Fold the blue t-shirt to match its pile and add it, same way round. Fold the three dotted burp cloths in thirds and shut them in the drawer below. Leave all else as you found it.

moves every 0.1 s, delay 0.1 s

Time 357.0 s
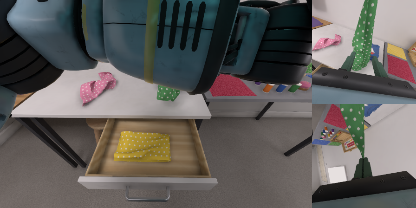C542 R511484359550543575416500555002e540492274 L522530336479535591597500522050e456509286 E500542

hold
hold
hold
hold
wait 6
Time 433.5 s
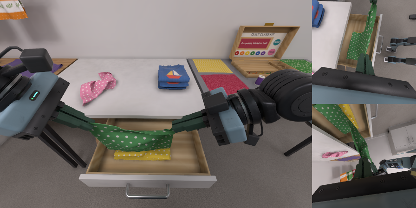C542 R509561294416554510489501401002e628540262 L461557294550584520498524403002e367546262 E500542

hold
hold
hold
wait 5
R500502501 L499502501
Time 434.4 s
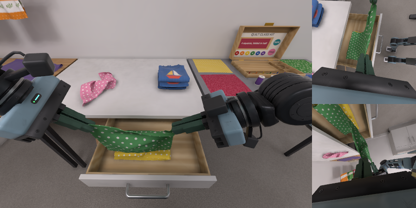C542 R509562294416554510488501401002e628540261 L461557294550584520498524403002e367546262 E500542

R500505501 L499505501
R500508503 L499509503
R500510505499500500500 L500511505
R500509509497501499500 L500509510
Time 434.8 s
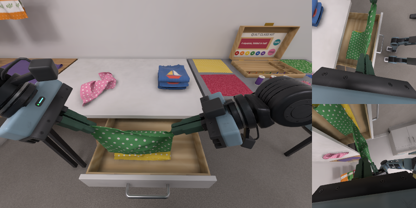C542 R509565295416554510488501401002e628542262 L461561295550584520498524403002e367548261 E500542

R500506514496503498500 L500505515
R500504519495504498500 L499503520
R500503522495504498500 L499502524
R500503523495504498500e491497510 L500503525501499500500
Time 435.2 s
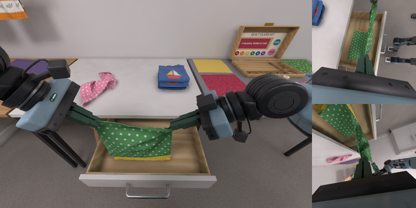C542 R509567303418557510483494402002e625542265 L461562304551584519498524403002e369550264 E500542

R501504522495504499500e492497508 L500504523e507499508
R501507520495504499500 L500506521500500501500
R501509518495504498500 L500509519499500501500
R500512517495504498500 L499513517
